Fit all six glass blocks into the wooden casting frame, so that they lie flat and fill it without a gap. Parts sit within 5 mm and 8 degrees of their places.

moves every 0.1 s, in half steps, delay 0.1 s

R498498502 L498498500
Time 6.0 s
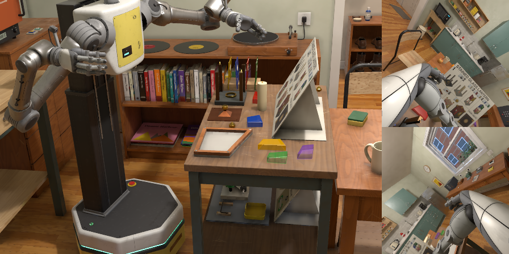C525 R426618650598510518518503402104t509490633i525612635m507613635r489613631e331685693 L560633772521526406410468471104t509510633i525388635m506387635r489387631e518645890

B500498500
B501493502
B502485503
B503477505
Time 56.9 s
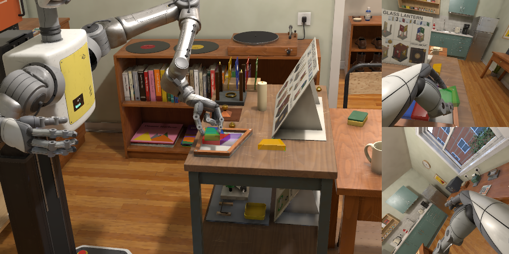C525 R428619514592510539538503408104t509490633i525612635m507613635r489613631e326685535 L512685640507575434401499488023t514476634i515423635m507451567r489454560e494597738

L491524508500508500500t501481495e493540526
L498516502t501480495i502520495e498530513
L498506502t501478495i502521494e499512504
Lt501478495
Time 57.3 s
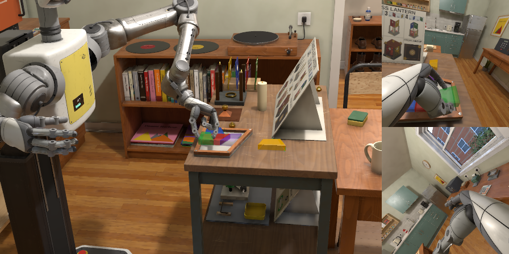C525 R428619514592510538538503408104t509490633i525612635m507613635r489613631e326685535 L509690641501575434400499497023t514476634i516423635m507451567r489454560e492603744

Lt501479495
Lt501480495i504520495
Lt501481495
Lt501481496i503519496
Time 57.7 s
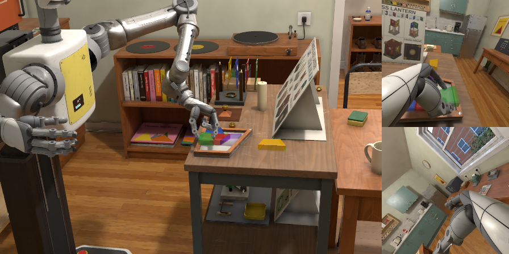C525 R428619514592510538538503408104t509490633i525612635m507613635r489613631e326685535 L509690641501575433400499497023t514476634i516424635m507451567r489454560e492604744

L498502500496502499500t501480495i502519495e492530520
L500506502495504497500t501480495i502520495e482558540
L501510506t501481496i502519495e483554536
L501510506t501482496e488536523
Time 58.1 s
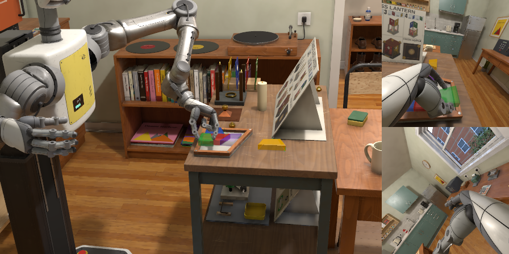C525 R428619514592510539538503408104t509490633i525612635m507613635r489613631e326685535 L509690641501574432400500498023t514476634i517423636m507451567r489454560e490609748

L498508502t500482496i502518495e493524514
L498510502t500483496e496524509
L498510502t500483496i502517496e496524509
L498508502t501482496e495520507
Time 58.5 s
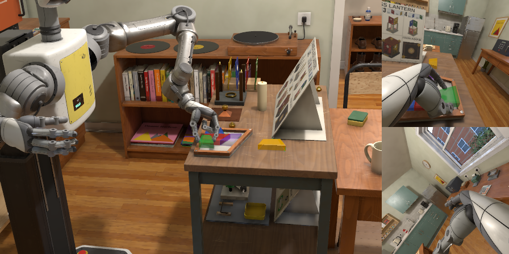C525 R428619514592510538538503408104t509490633i525612635m507613635r489613631e326685536 L509693642501573432400500499023t514477634i516424635m507451567r489454560e489615751

L498508502498500500500t501481496i503518496e493520505
L498508500t500485497i502514497e496520509
Lt500495499i500505499e495518505
Lt500501500i499500500e495514505
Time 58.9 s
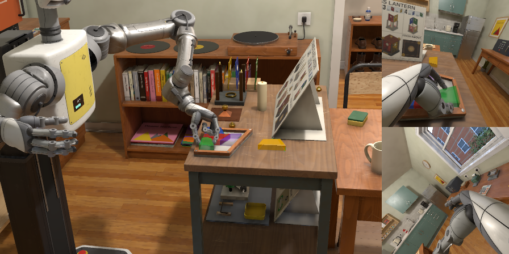C525 R428619514592510538538503408104t509490633i525612635m507613635r489613631e326685535 L509695642501573432400500499023t514476634i516423636m507451567r489454560e488620753

hold
Lt500501500i501500500
Lt500501500i501499500
Lt499503500i500497500
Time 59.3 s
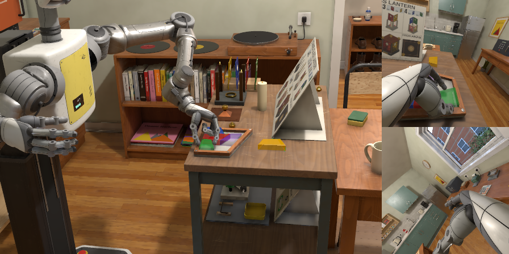C525 R428619514592510538538503408104t509490633i525612635m507613635r489613631e326685535 L509695641501573432400500499026t514478634i516422636m507451567r489454560e487621753

Lt499505500i500494500m500501504r500501503
Lt499503500m500502507r500501506
Lm500502508r500501507
Lt500501500m500501507r500501506
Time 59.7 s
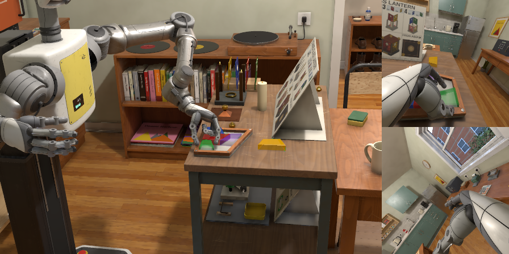C525 R428619514592510538538503408104t509490633i525612635m507613635r489613631e326685535 L509695641501573432400500499031t513482634i516416636m507453573r489455564e487621753

Lm500500505r500501505
Lm500500504r500501504
Le497508505
Lr500501501
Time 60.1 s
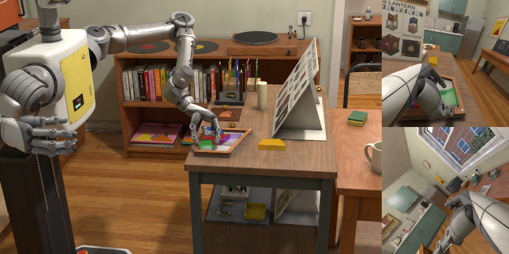C525 R428619514592510538538503408104t509490633i525612635m507613635r489613631e326685535 L509695641501573432400500499032t513482634i516416636m507453580r489456571e487621753

hold
hold
L498486500e492510510
L498472500502500500500e491504514
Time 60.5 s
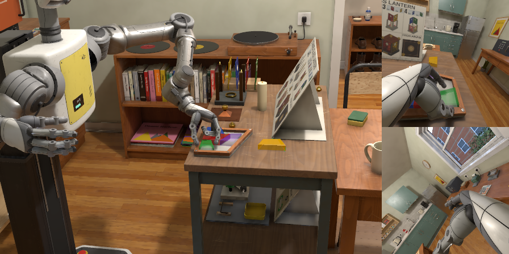C525 R428619514592510538538503408104t509490633i525612635m507613635r489613631e326685535 L509695641501573432400500499032t513483634i516416636m507453580r489457571e486622754

L496454503506500499500
L494440501512502498500t500502500i500498500
L492440502520502498500t499505500i500495500
L490448500530502498500t499508500i500492500
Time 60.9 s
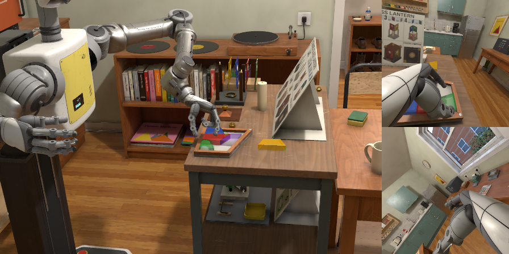C525 R428619514592510538538503408104t509490633i525612635m507613635r489613631e326685536 L508685642501577436400501499033t513484634i516415636m507453580r489457571e486618755

L488460500535502499500t498510500i500490500
L486470501536502499500t498511500i500489500
L486474503536504499500t498511500i500489500
L488476502536504499500t498509500i500491500e524448444
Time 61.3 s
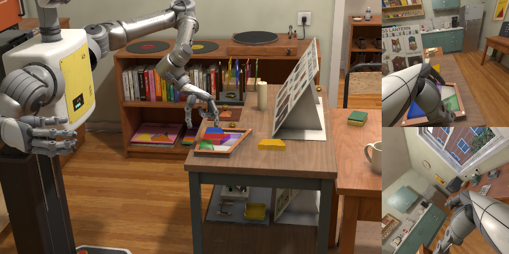C525 R428619514592510538538503408104t509490633i525612635m507613635r489613631e326685536 L506679643501588453400501500049t511494634i516404636m507453580r489457571e490606748

L490480502530502498500e520454449
L490484502524502497500
L494490501514502499500
hold
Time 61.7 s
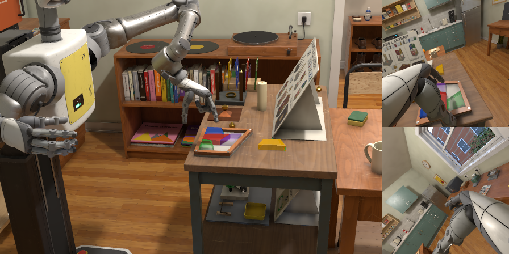C525 R428619514592510538538503408104t509490633i525612635m507613635r489613631e326685536 L504675644502596474400503503063t510503634i516395636m507453580r489457571e494598738

L498498502
hold
B501500500
B509500500
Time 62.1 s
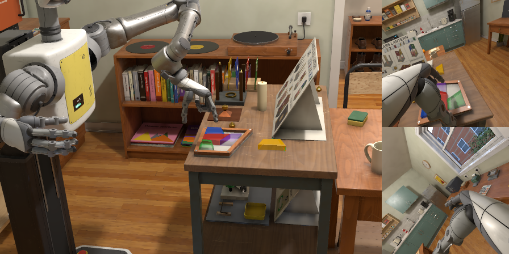C525 R428619514592510538538503408104t509490633i525612635m507613635r489613631e326685536 L504675644501597475400502503063t510503634i516395636m507453580r489457571e495597737

B522500500
B536500500
B546500500
B548501500
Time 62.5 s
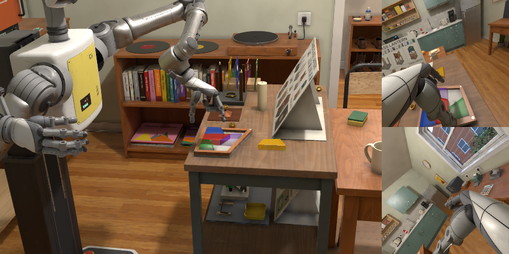C525 R434618513592510538538502408104t509490633i525612635m507613635r489613631e334685534 L511674642502597475400503503063t510503634i516395636m507453580r489457571e503597736

B543501500
B531500500
B515500500
hold
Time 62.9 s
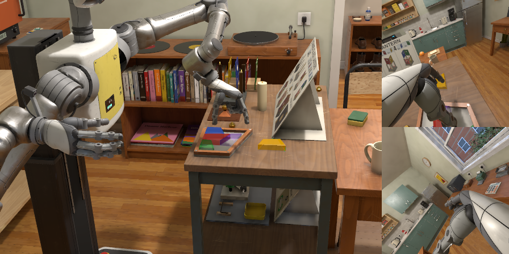C525 R455619509592511539538503408104t509490633i525612635m507613635r489613631e351685531 L531675639501597475400502503063t510503634i516395636m507453580r489457571e520597732

hold
hold
hold
hold
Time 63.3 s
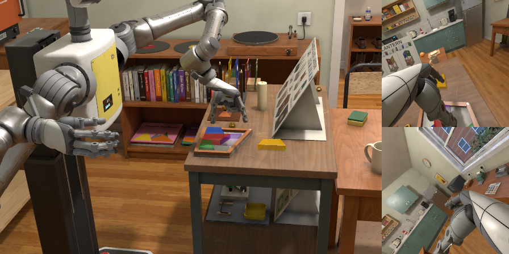C525 R453618510592510538538503408104t509490633i525612635m507613635r489613631e352685531 L529674639502597475400502503063t510503634i516395636m507453580r489457571e520597732

hold
hold
L509498502508500498500
R498498502 L525500501518502498500
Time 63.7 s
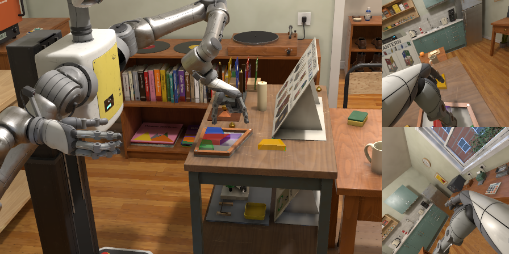C525 R453619509592510538538503408104t509490633i525612635m507613635r489613631e352685531 L530675639501597475400502503063t510503634i516395636m507453580r489457571e520597732

L536502499528502498500
L542502498534502497500
L545502499536502497500
L545502499536502497500
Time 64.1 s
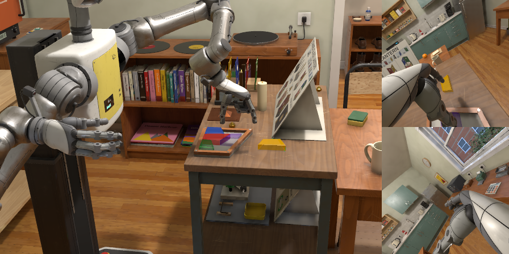C525 R454619509592510538538503408104t509490633i525612635m507613635r489613631e352685531 L538676640502600495400502505063t510503634i516395636m507453580r489457571e523594725

L545502501536502495500
L545504501536502495500
L547502499536502495500
L547504499536502495500
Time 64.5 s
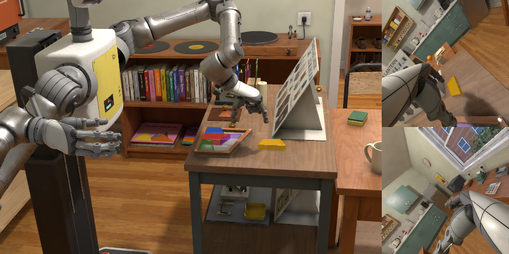C525 R454619509592510538538503408104t509490633i525612635m507613635r489613631e352685531 L548676641504598521400503507063t510503634i516395636m507453580r489457571e526591713

L547504501535502493500
L545504501535502493500
L545504501536502495500
L543504500533502493500
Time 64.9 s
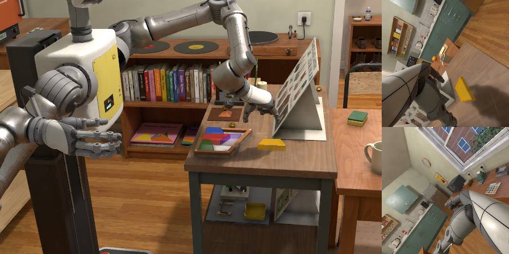C525 R454619509592510538538503408104t509490633i525612635m507613635r489613631e352685531 L557677641507590542400504509063t510503634i516395636m507453580r489457571e528591700

L535504501527502495500
L525504501520502496500
L513500504510502498500
hold
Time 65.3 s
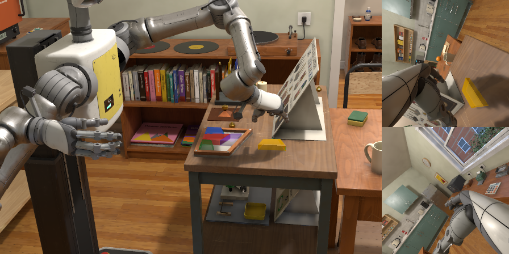C525 R454619509592510538538503408104t509490633i525612635m507613635r489613631e352685531 L565678642510579560401504511063t510503634i516395636m507453580r489457571e529592689

hold
hold
hold
L498510500
L498522500
